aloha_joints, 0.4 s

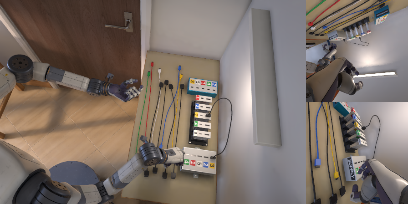R joints 10 11 28 118 -15 -93 -12, 435 -517 893, -19 -35 -92, 87 -50 1, 20, tips 17 22 106, 17 72 107, 6 44 73, -10 40 65, -21 39 59. L joints 77 7 -106 72 -106 -36 31, 613 -210 1087, 40 -53 75, 7 83 55, 11, tips 15 -29 124, 15 -65 126, 6 -44 74, -10 -40 66, -21 -39 59. Torso joints 702. Base. Camera 207 -480 2000, 37 17 -91, 50 -86 4
[1.341, 0.125, -1.850, 1.260, -1.848, -0.631, 0.537, 0.11, 0.015, -0.029, 0.124, 0.015, -0.065, 0.126, 0.006, -0.044, 0.074, -0.010, -0.040, 0.066, -0.021, -0.039, 0.059, 0.180, 0.190, 0.488, 2.053, -0.266, -1.616, -0.206, 0.21, 0.017, 0.022, 0.106, 0.017, 0.072, 0.107, 0.006, 0.044, 0.073, -0.010, 0.040, 0.065, -0.021, 0.039, 0.059, 0.702, 0.000, 0.000, 0.000]

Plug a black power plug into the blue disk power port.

[1.341, 0.125, -1.850, 1.260, -1.848, -0.632, 0.538, 0.10, 0.015, -0.029, 0.124, 0.015, -0.066, 0.125, 0.006, -0.044, 0.074, -0.010, -0.040, 0.066, -0.021, -0.039, 0.059, 0.097, 0.153, 0.346, 2.101, -0.514, -1.812, 0.285, 0.23, 0.017, 0.020, 0.107, 0.017, 0.073, 0.108, 0.006, 0.043, 0.074, -0.010, 0.040, 0.066, -0.021, 0.039, 0.059, 0.702, 0.000, 0.000, -0.001]
